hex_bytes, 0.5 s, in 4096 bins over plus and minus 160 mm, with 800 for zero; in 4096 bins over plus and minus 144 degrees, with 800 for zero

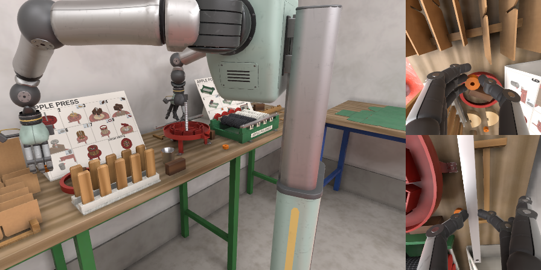R -129 416 1394, 0 100 0, -70 0 71, 14, tips 0 -18 144, 23 88 141, 0 14 146, -23 77 145. L -526 385 783, 0 100 -1, -50 1 87, 19, tips 0 18 145, 23 -13 145, 0 -19 147, -23 -17 146. Base. Camera 499, 0 34 94, 100 1 0

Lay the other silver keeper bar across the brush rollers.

35D58E5F4800800800FFF8008008008008008008008008008008008007FC8027FF800800800F82800800800800800800800800800800800800800800800
